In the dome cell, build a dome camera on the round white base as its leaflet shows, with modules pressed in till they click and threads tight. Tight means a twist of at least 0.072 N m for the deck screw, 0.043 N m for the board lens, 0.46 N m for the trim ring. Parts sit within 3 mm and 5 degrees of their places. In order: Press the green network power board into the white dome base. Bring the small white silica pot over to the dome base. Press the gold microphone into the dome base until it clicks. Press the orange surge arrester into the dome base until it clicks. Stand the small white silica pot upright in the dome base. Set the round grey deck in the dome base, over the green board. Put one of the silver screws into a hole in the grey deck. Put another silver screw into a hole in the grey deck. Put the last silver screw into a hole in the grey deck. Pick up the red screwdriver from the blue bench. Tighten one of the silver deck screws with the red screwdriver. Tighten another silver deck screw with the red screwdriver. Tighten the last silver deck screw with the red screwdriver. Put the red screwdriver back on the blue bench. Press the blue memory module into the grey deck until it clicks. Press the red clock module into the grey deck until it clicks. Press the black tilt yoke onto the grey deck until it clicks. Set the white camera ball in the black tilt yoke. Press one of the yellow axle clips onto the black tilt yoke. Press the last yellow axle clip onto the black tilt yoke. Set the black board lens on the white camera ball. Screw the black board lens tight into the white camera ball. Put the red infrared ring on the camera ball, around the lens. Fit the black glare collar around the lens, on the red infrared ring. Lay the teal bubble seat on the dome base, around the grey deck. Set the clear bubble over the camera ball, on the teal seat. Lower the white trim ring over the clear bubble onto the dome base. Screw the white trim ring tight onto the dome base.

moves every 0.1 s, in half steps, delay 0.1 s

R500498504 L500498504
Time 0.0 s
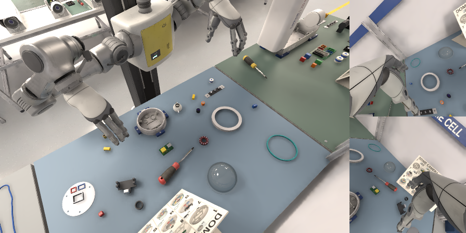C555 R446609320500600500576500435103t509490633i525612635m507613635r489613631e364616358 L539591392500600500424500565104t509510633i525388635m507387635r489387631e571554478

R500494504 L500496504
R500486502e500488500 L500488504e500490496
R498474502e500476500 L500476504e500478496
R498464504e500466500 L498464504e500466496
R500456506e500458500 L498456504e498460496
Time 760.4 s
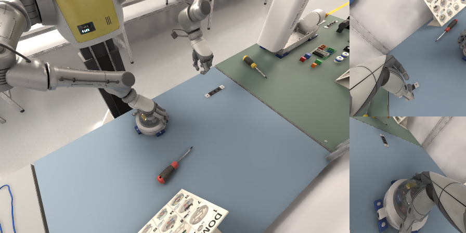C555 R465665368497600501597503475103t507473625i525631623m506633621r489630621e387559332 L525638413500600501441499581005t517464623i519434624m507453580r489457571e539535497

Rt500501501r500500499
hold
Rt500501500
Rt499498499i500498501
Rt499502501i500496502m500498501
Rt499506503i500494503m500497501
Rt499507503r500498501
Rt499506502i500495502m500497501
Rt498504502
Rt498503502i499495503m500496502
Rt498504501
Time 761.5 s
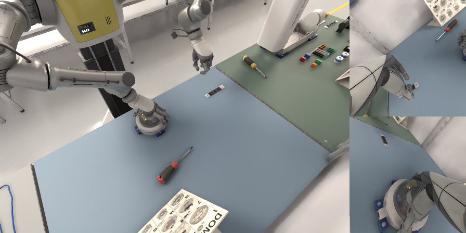C555 R465665368497600501597503475103t507479628i525630622m506632621r488630620e387559332 L525638413500600501441499581005t517464623i519434624m507453580r489457571e539535497

R496500500500514500500t499508502i499488507m500489507
R498500500500540500500t500514502i500486508m500488507
R502500500500570500500t499513503e528540510
R502502500500594500500t499514503i498488506m500491504
R504502500500606502500t499513504
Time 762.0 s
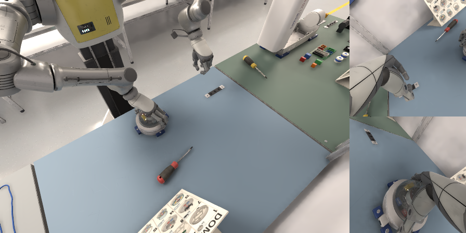C555 R466665368499600503582503443103t508479627i527627626m507630625r489629621e392566334 L525638413500600501441499581005t517464623i519434624m507453580r489457571e539535497

R502502498500610504500t500514504i497490505m499492503
R502502496500612504500t500514504
R500502496500612502500t500515504
R498504494502610502500t500515504
R496504492502610502500t500515504i498489504e554524542
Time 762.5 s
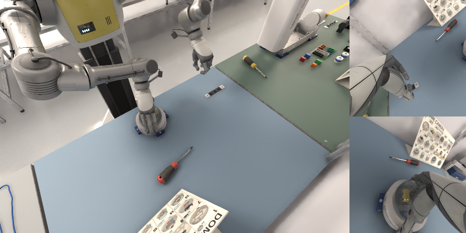C555 R467665367502600503506503400103t508480627i526628626m507630626r489629621e404577341 L525638414500600501441499581005t517464623i519434624m507453580r489457571e539535497

R494504492502612502500t501515505m500493503e554496540
R494502492502612500500t501516505e552484538
R492500492504610500500e536496528
R492500494504610498500t501518505i497491504m499494502e516510516
R490502494502610498500e500530506
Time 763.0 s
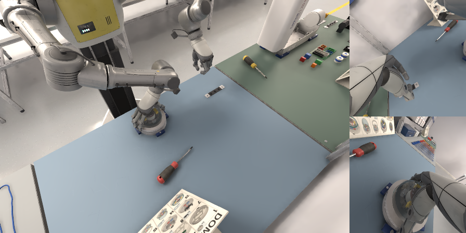C555 R467665364503600501419503442103t508479627i526627627m507629627r489629621e416578350 L525638414500600501441499581005t517464623i519434624m507453580r489457571e539535497

R488502496502610498500
R488502496502610498500
R486502498502612496500
R486502500500612496500
R486502502500610496500
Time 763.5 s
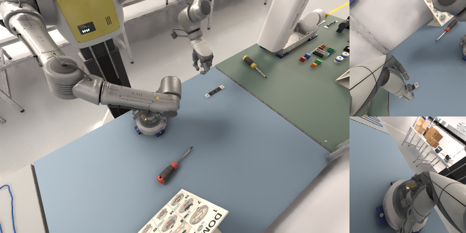C555 R465665363502600498407503537103t508480627i525628626m506630626r489629621e411587349 L525638413500600501441499581005t517464623i519434624m507453580r489457571e539535497

R486502504500610496500
R488500506500612496500
R488500506500602496500t501517505m501494501
R490500506500584496500t501517505
R494500504500558496500t501517505
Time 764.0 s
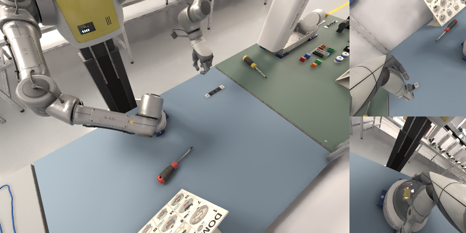C555 R463665364499600496479503598103t508480627i525628626m506630626r489629621e391595339 L525638413500600501441499581005t517464623i519434624m507453580r489457571e539535497

R494500502500528498500t501517505
Rt501517505
Rt501517505i499491504
Rt500517505
Rt500509503i500495502m501497501
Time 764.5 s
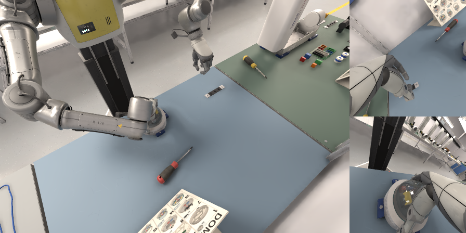C555 R463665364499600497505503600103t508480627i525628626m506630626r489629621e384596336 L525638413500600501441499581005t517464623i519434624m507453580r489457571e539535498

Rt500499500i500499500m500499500
Ri500501500m500501500r500501499
Rt500499500i500501500m500501499
Ri500501500m500501499r500502498
Rt500499500i500501499m500501498r500502498
Rt499494498i500504495m500505495r500505496
Rt499491494i500506492m501506493r500509493
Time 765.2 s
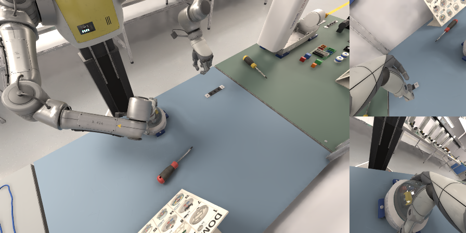C555 R462665364499600497505503600103t507477627i525631625m506632624r488631619e383596336 L525638413500600501441499581005t517464623i519434624m507453580r489457571e539535497

Rt499489491i500507492m501507492r500510492
Ri500504496m501503496r500506494
Rm500500499r500502498
Ri500499501m500498502r500499501
Rr500498502
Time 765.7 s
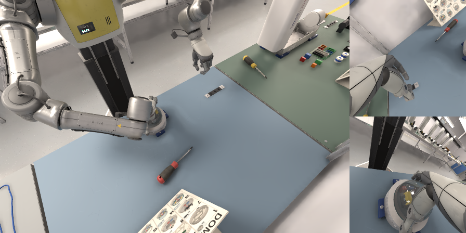C555 R463665364499600497505503600103t506465618i525637617m507637617r488640611e383596336 L525638413500600501441499581005t517464623i519434624m507453580r489457571e539535497

Rr500497503
R498498500500486500500
R500498498500460500500
R502500496500432500500
R504500496498408500500
R506498496498394500500
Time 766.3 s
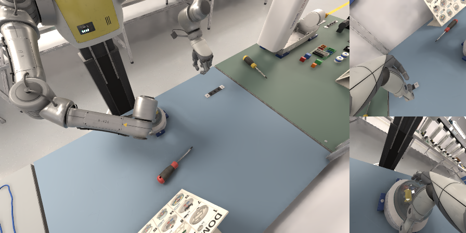C555 R463665364500600497478503598103t506465617i525636618m507637618r488638614e391595339 L524638413500600501441499581005t517464623i519434624m507453580r489457571e539535497

R506496498498390502500
R506496500498390502500
R506496500498390502500
R506498502498390502500
R506498504498390502500
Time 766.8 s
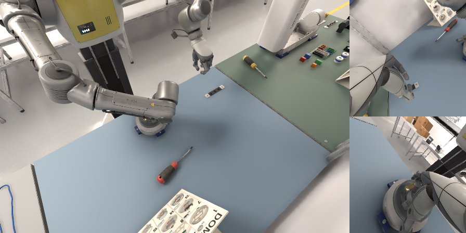C555 R465665363504600499407504536103t506465617i525636618m507637618r488638614e411587348 L525638413500600501441499581005t517464623i519434624m507453580r489457571e539535497

R504496506498390500500
R504496508498388500500
R502498508498390500500
R500498510498390502500
R498498510498390502500
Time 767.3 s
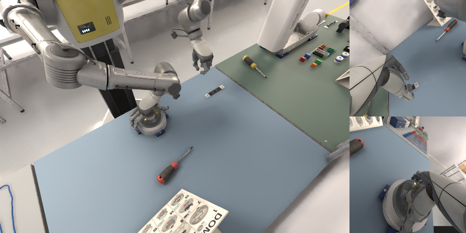C555 R467665364504600502420504440103t506464617i525636618m507637618r488638614e417575351 L525638413500600501441499581005t517464623i519434624m507453580r489457571e539535497

R498496510500392500500
R496498508500392500500
R492498508500392500500
R492498508500392500500
R490496508502392500500
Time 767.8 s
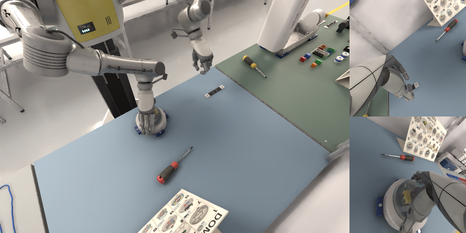C555 R467666367500600503509503400103t506464617i525636618m507637618r488638614e413561347 L525638413500600501441499581005t517464623i519434624m507453580r489457571e539535497

R488496506502392498500
R488498504502392498500
R488498502502402498500
R490496500502420498500e474462492
R492496500502446500500e490472500
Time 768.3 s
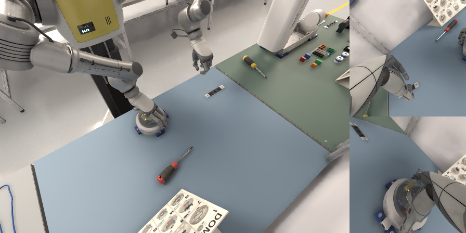C555 R465665368496600501591504458103t506465617i525636618m507637618r488638614e400547340 L524638413500600501441499581005t517464623i519434624m507453580r489457571e539535497

R496498500502476500500e496488500
hold
hold
hold
hold
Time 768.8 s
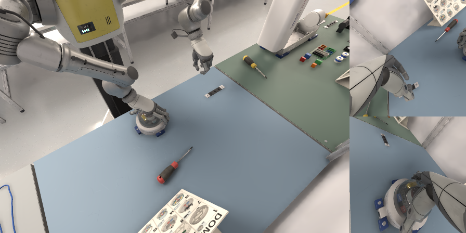C555 R464665368496600501597504475103t506465617i525636618m507637618r488638614e399545340 L525638413500600501441499581005t517464623i519434624m507453580r489457571e539535497

Rt500502501i500498502m500498502r500499501
Rt500504505i500495505m500495505r500495504
Rt500504505r500495504
Rt500503504i500494504m500495504r500495504
Rt501506504i500493505m500499500r500496504
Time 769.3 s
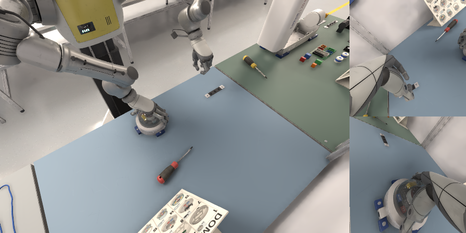C555 R464665368496600501597504474103t506469622i525632622m507633622r488633617e399545340 L525638413500600501441499581005t517464623i519434624m507453580r489457571e539535497

Ri500498501r500496504
Rr500496504
Rr500495504
Rt500501501r500499500
hold
Rt499499500i500498501m500499500r500497501
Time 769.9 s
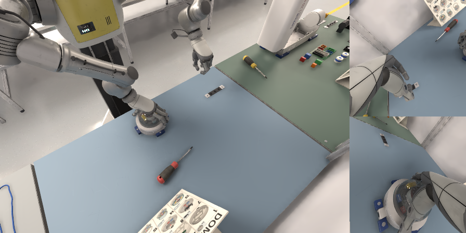C555 R464665368497600501597504474103t507474626i525631623m507633622r488629622e399545340 L525638413500600501441499581005t517464623i519434624m507453580r489457571e539535497

Rt499500500i500496502m500498501r500498501
Rt499504502i499494503m500497501
Rt499507502i499493503m500496501r501497501
Rt499507503i499493504m500496502
Rt498505502
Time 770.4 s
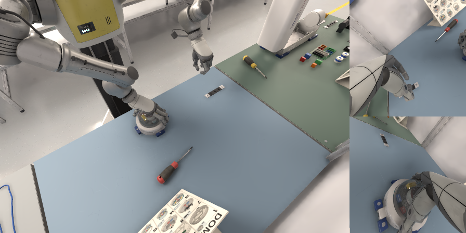C555 R465665368496600501597504474103t507479628i525629624m506631622r489629621e399545340 L525638413500600501441499581005t517464623i519434624m507453580r489457571e539535497

Rt498505502i500493504m500496502r500498501
Rt498505502
R494500502500504500500t498505501
R496500502500526500500t498505502i499493503
R500500502500554500500t498505502
R502500500500582500500t499505502e526544508
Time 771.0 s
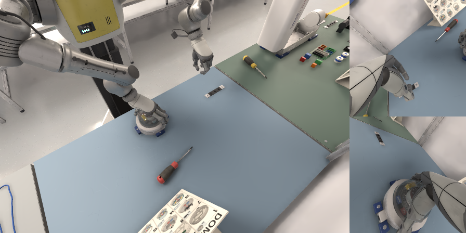C555 R465665368497600502593504463103t507479629i526629625m507631623r489628622e400546339 L525638413500600501441499581005t517464623i519434624m507453580r489457571e539535497

R502502500498602500500t499505501
R502502498498610500500t499509502i498490505m499492504
R502500496498612500500t501516503i498485508m499489507e552552530
R502500496498612500500t501516504r500498501
R500502496500610500500t501516504i498487507
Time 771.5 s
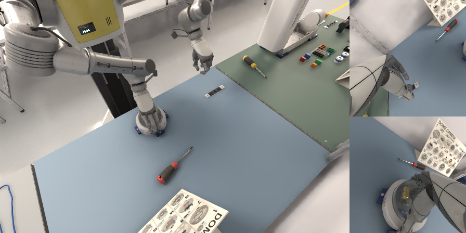C555 R467665367500600503526503403103t508479628i526627627m507629626r489627622e409558344 L525638413500600501441499581005t517464623i519434624m507453580r489457571e539535498

R498504494502610500500t501516504i498488505m500492503
R498502494502610502500t501516504
R496502494502612502500t501516505
R494502492504612500500
R492502494502610498500t501517505i497488505m499493502r501498501
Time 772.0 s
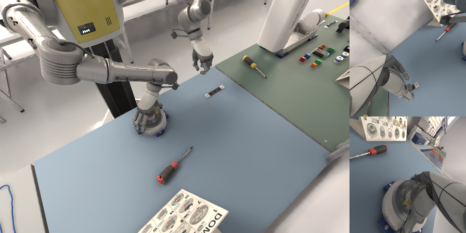C555 R467665365502600501432502427103t508479627i526627627m507629627r488627623e417572350 L525638413500600501441499581005t517464623i519434624m507453580r489457571e539535497

R492502494502610496500
R490502496502610496500e488536498
R488502496502612498500e480530492
R488502498502612496500t502518506i498489505m500494502r500498501e470538482
R488502498500612496500e452540472
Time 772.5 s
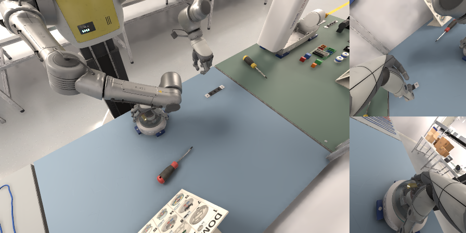C555 R466665363502600498402502518103t508479627i525627627m506628627r489627623e415582351 L525638413500600501441499581005t517464623i519434624m507453580r489457571e539535497

R488502500500610496500
R488504502500610496500
R488504504500612494500
R488504504500610496500t502519505i498490504r501497501
R490502504500594496500
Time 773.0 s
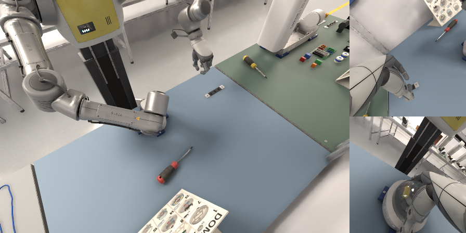C555 R464665364500600497462503592103t508479627i525627628m506629627r488626623e399591341 L525638413500600501441499581005t517464623i519434624m507453580r489457571e539535497

R492502504498572496500
R492502502498542496500
hold
Rt501518505m501493502
Rt501518505r501496502
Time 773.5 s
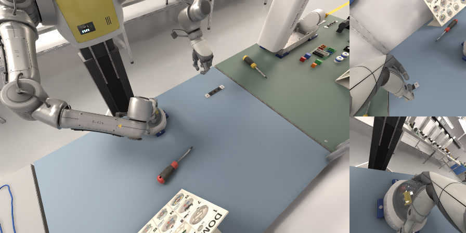C555 R463665364499600498504502600103t508480627i525628627m506629627r488627623e384594336 L525638414500600501441499581005t517464623i519434624m507453580r489457571e539535498

Rt501513504i499492503m501495501r500497501
Rt500504502i500497502m500498501r500499500
Rt500499500i500501500m500501500r500500499
Ri500501500m500501500r501501499
R496502500t500499500i500500499m500501499r501501499
Rt500499500i500500499r501501499
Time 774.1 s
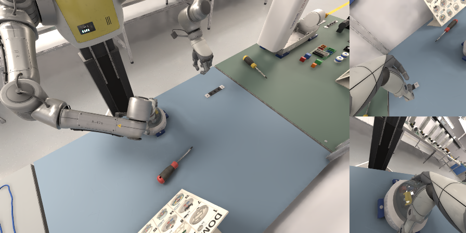C555 R463665364500600497505503600103t507478627i525630626m506631627r488628622e384594336 L525638413500600501441499581005t517464623i519434624m507453580r489457571e539535497

Rt500497499i500502498m500503497r500503498
Rt499493497i500506494m500505495r500507495
Rt499492494i500507492m501506493r500509492
Rt499492493i500506493m501506493r500508492
Ri500503496m501502496r500505495
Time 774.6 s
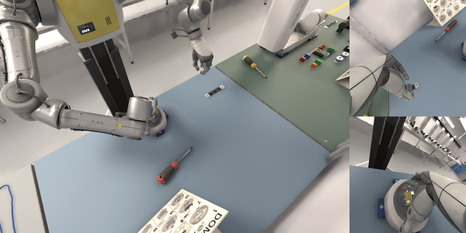C555 R463665364500600496505504600103t506469622i525635619m506636620r488636615e384594336 L525638413500600501441499581005t517464623i519434624m507453580r489457571e539535497

Rt500497496i500501499m500500499r500501499
Rr500499502
Ri500499501r500498502
R498498500500496500500
R498498498500474500500
R500498496500446500500t500499499
